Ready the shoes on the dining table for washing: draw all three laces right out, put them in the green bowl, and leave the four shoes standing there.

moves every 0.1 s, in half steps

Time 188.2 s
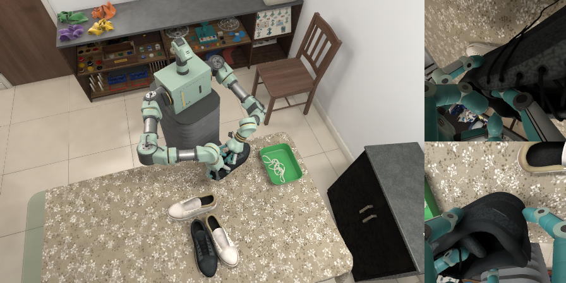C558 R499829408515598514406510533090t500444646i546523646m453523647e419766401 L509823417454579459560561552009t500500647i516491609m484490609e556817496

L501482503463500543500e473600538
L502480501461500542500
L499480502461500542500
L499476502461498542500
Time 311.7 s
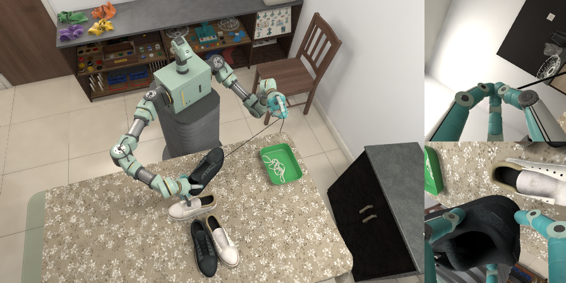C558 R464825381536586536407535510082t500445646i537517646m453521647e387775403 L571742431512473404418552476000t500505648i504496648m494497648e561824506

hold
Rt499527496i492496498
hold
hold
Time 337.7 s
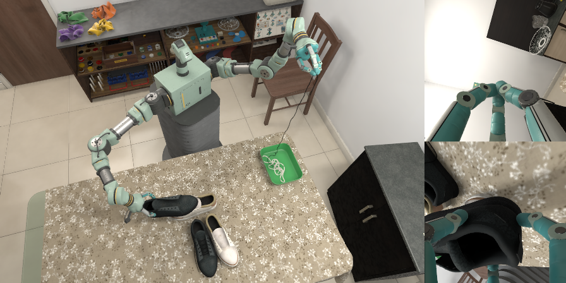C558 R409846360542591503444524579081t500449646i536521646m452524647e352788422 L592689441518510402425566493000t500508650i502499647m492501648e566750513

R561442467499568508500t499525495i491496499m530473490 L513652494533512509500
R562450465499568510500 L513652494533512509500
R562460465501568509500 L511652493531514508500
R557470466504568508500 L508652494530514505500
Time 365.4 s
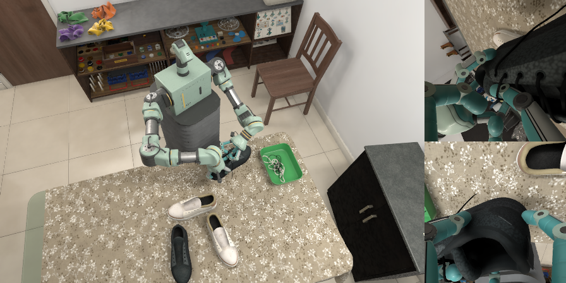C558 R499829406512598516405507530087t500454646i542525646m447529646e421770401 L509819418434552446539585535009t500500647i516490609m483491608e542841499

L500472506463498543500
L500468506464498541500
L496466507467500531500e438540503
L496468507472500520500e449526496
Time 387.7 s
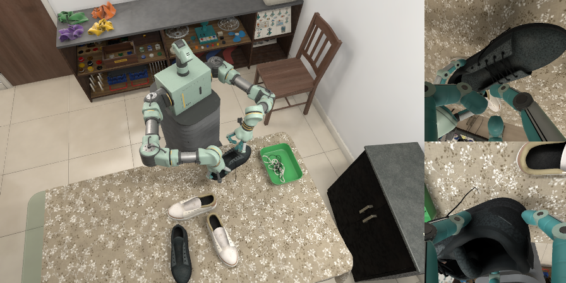C558 R499830406512598516405507530087t500454646i542525647m447529646e421770401 L524809429471593478571537560009t500500646i516490609m483491608e565790497

hold
hold
hold
hold
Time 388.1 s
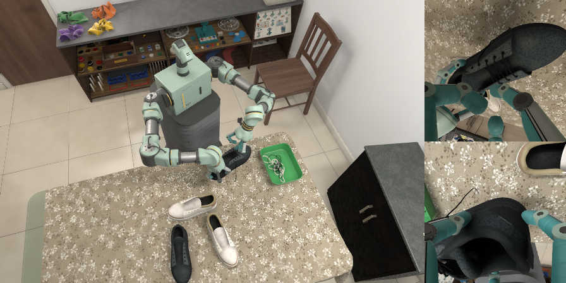C558 R499830406512598516405507530087t500454646i542525647m447529646e421770401 L524809429471593478571537560009t500500646i516490609m483491608e565790497

hold
hold
hold
hold
hold
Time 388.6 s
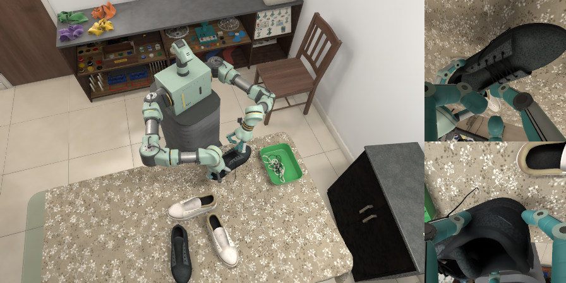C558 R499830406512598516405507530087t500454646i542525647m447529646e421770401 L524809429471593478571537560009t500500646i516490609m483491608e565790497

hold
hold
L491510501510502489500
L485524499518502476500
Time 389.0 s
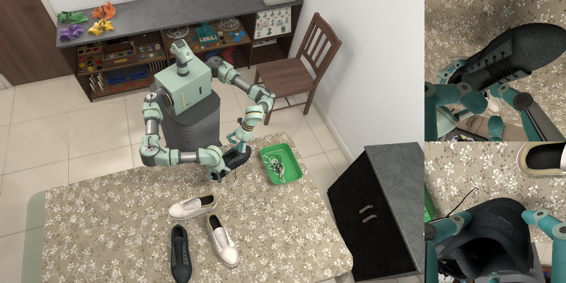C558 R499830406512598516405507530087t500454646i542525647m447529646e421770401 L524809429471593479571536561009t500500646i516490609m483491608e565789497

L477534499528502467500
L476538496529500461500
L473540498531500462500
L475540498529500463500
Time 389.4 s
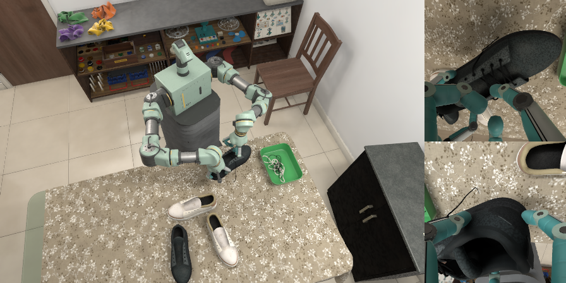C558 R499830406512598516405507530087t500454646i542525647m447529646e421770401 L521815428488599493576514564009t500500646i516490609m483491608e558782491

L483534501522500471500
L489528503
L492524504
L494520504
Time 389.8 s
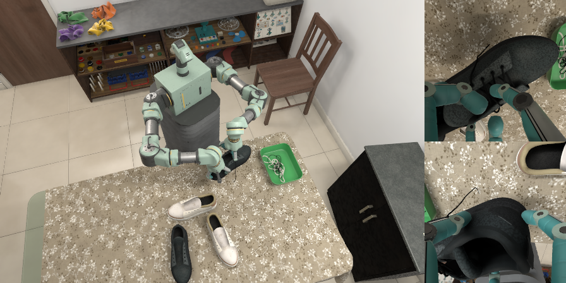C558 R499830406512598516405507530087t500454646i542525647m447529646e421770401 L519820428500600503577499564009t500500646i516490609m483491608e552779486

L493514502497500503500
L490506499496500507500
L487500494493500510500e501530498
L488498492490500511500e499534496
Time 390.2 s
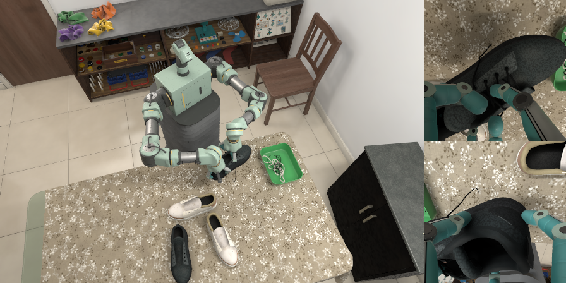C558 R499830406512598516405507530087t500454646i542525647m447529646e422770401 L518822427498600501577501564009t500500646i516490609m483491608e552781486

L486496491490500511500
L487496494490500511500
L490494497
L492492498
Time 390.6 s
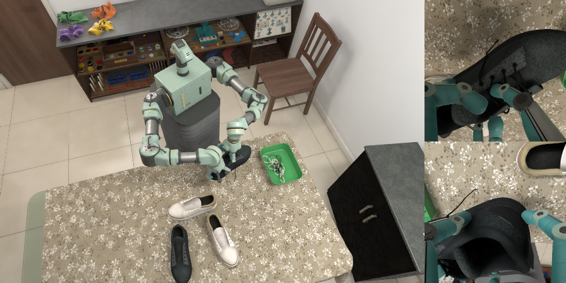C558 R499830406512598516405507530087t500454646i542525647m447529646e421770401 L516822426493600497576507564009t500500646i516490609m483491608e553785486

L496490501
L497488501
hold
hold
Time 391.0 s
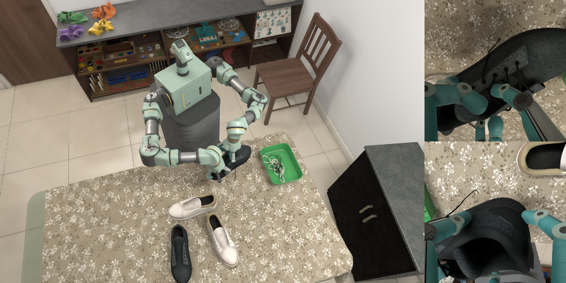C558 R499830406512598516405507530087t500454646i542525647m447529646e421770401 L515821425491600496576509564009t500500647i516490609m483491608e553785486

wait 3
L499494504
L499492504
L499490504
L499490504
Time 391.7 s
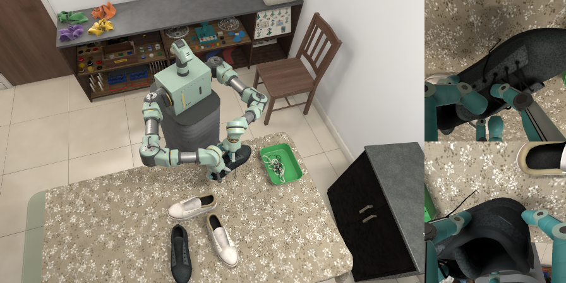C558 R499830406512598516405507530087t500454646i542525647m447529646e421770401 L515820425491600496576509564009t500500647i516490609m483491608e553784486

hold
hold
hold
hold
L501496503489500513500
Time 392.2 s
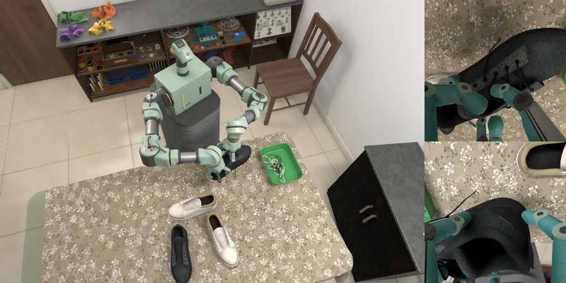C558 R499830406512598516405507530087t500454646i542525647m447529646e421770401 L515820425491600496576509564009t500500647i516490609m483491608e552784486

L501498503479500525500
L503500503472498535500
L503500503469498538500
L504500501466498540500e529608539
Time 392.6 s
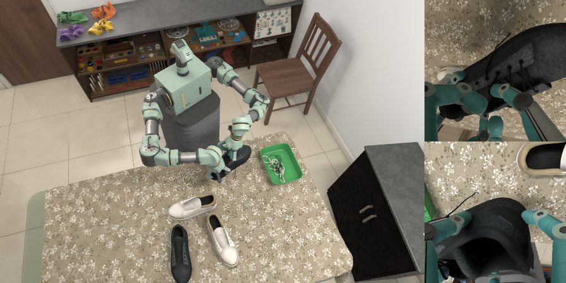C558 R499830406512598516405507530087t500454646i542525647m447529646e421770401 L514820425478596485574527562009t500500647i516490609m483491608e558793490

L502500501466498541500
L500502500466498541500
L502502501466498541500t500499500
L502500501464498541500
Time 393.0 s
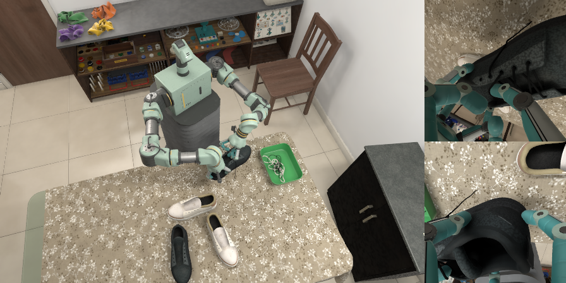C558 R499830406512598516405507530087t500454646i542525647m447529646e421770401 L514820424459585468565552556010t500500647i516490609m483491608e561809496

L502500501463498543500e485618539
L503500499463498543500
L503500499463498543500
L501500498463498543500
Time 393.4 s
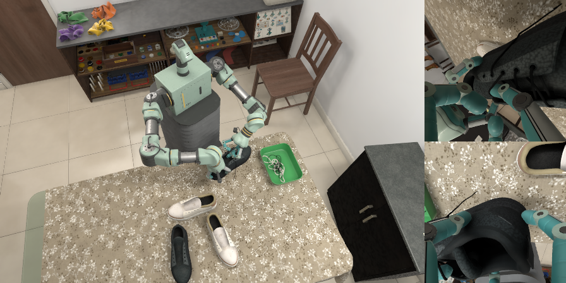C558 R499829406512598516405507530087t500454646i542525647m447529646e421770401 L514820423444570455553572546009t500500647i516490609m483491608e559826502

L501498498463498543500e448606530
L500490500465498543500
L501478503465498543500
L499470504465498543500
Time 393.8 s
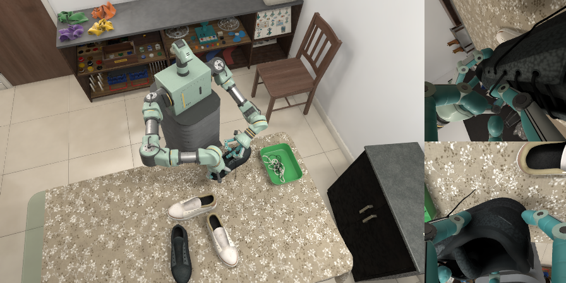C558 R499830406512598516405507530087t500454646i542525647m447529646e421770401 L513819422431546444534589531009t500500647i516490609m483491608e551841507

L498466506464498541500e436568511
Rt499524494i474488494 L496468507466500533500
L492470506472500522500
L490472505475500513500
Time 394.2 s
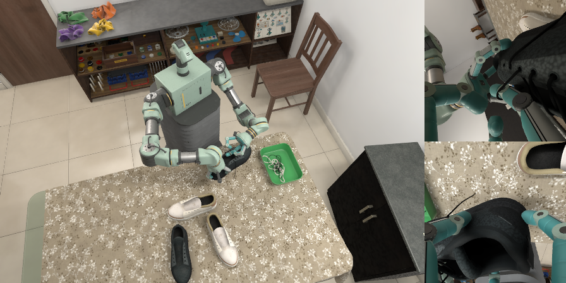C558 R499830406512598516405507530087t500454646i542525647m447529646e421770401 L513814422425521438516598515009t500500647i516490609m483491608e543850509

Rt499524494m535477492 L488474505477500507500t500500499
L488474505477500505500
L487474506478502503500
L486476506480502504500
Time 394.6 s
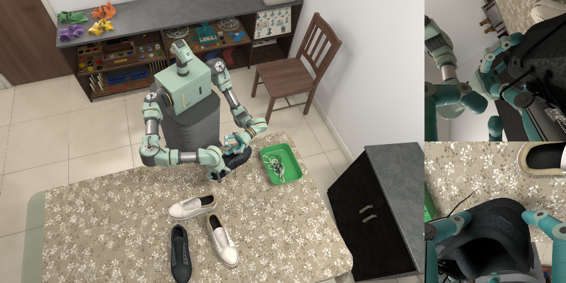C558 R499829406512598516405507530087t500454646i542525647m446529646e421770401 L511810422424509436511599501010t500501647i516490609m483491608e538853508

L488474505480502504500t500499500
L488476505480500504500
L488476505480500504500t500498500
L490482505484500503500
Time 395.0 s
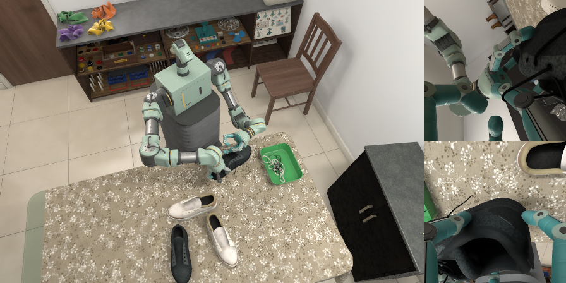C558 R499829406512598517405507530087t500454646i542525647m446529646e421770401 L509807423423502436509599492010t500501647i516490609m483491608e534854507

L494486504
Lt500498499
hold
hold
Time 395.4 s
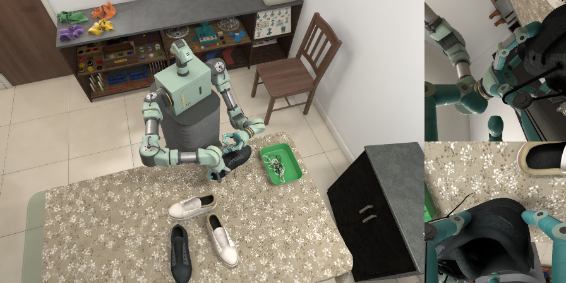C558 R499829406512598517405507530087t500454646i542525647m446529646e421770401 L508805423423498436508599487009t500500647i516490609m483491608e533855507

hold
Rt499524494i475487494m537477492
Lt500499499
hold
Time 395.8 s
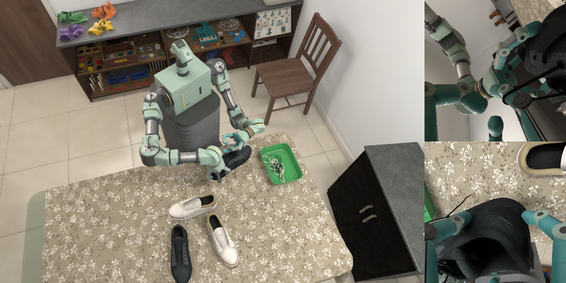C558 R499829406512598516405507530087t500454646i542525647m447529646e421770401 L508805423423498436508599487010t500499646i516490609m483491608e533855507

hold
hold
hold
hold
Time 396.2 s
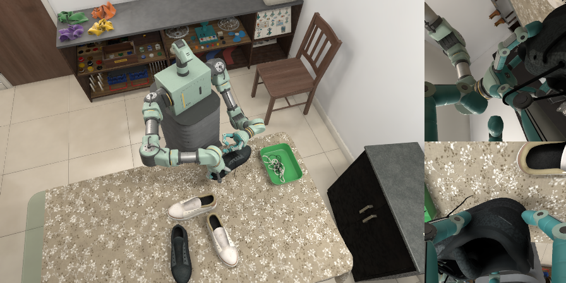C558 R499830406512598516405507530087t500454646i542525647m447529646e421770401 L508805423423498436508599487010t500499646i516490609m483491608e533855507

L498492508
L494486513499500497500t500500501
L491480516
L490478518e501494496
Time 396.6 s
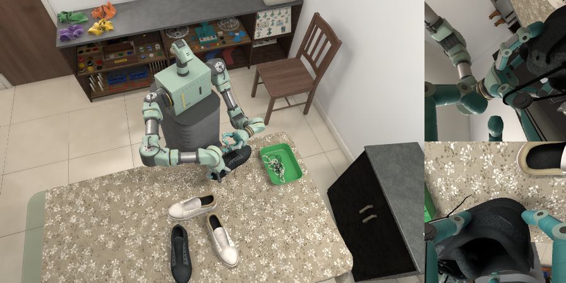C558 R499829406512598516405507530087t500454646i542525647m447529646e421770401 L508804424423498436509599486009t500500647i516490609m483491608e533855507

L490476518499500497500e502494494
L490476518t500499499
L490476518499500497500
L491476520497500497500t500499499
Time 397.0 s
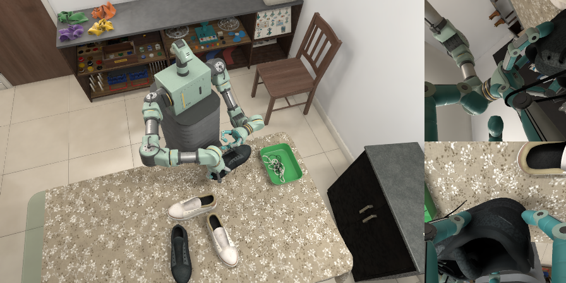C558 R499829406512598517405507529087t500454646i542525647m447529646e421770401 L507801425423498436510599486010t500500647i516490609m483491608e533854507

L491476520
L491476520499500496500
L489476520499500496500
L490476518t500498499
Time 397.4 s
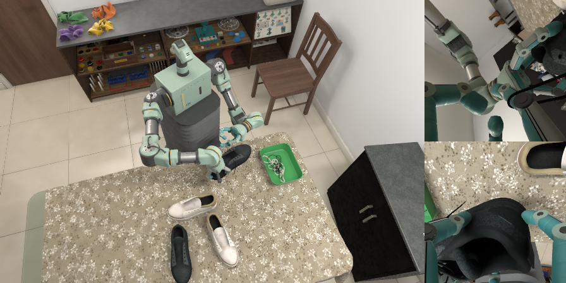C558 R499829406512598517405507529087t500454646i542525647m447529646e421770401 L505798428423499436512598485010t500501647i516490609m483491608e535854507

Rt499524495m535477493 L490478518499500497500
L492478518499500497500
L491476520t500497499
L491476520499498496500
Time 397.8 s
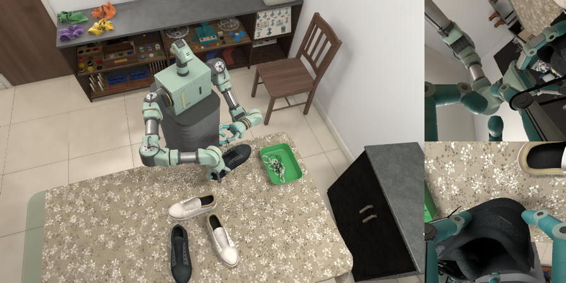C558 R499829406513598517405507529087t500454646i542525647m447529646e421770401 L504795430423500436513598484010t500501647i516490609m483491608e537853507

L489476520t500497498
L489476520
L489476520499500497500
L491476520499500497500e506490494
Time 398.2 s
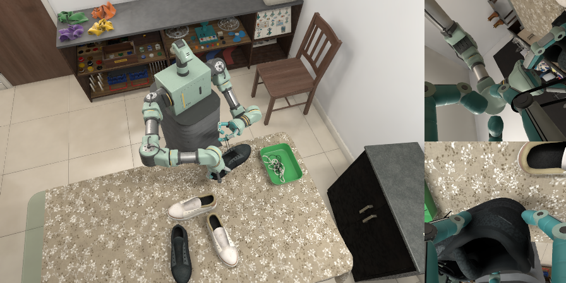C558 R499829406513598517405507529087t500454646i542525647m447529646e421770401 L503793432424501435514598484009t500500646i516490609m483491608e538851507

L491476520499500496500
L492476518499500496500t500498500
L490476518
L490476518499500497500
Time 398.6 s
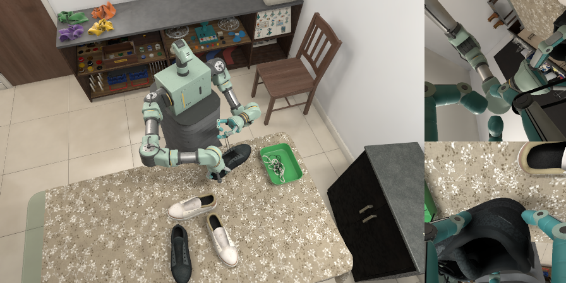C558 R499829406513598517405507529087t500454646i542525647m447530646e421770400 L501789435424502435516597483009t500500647i516490609m483491608e539850506

L491478520499500497500
L491478520
L491476520499498496500
Rt499524494i474488494m536476492 L491476520
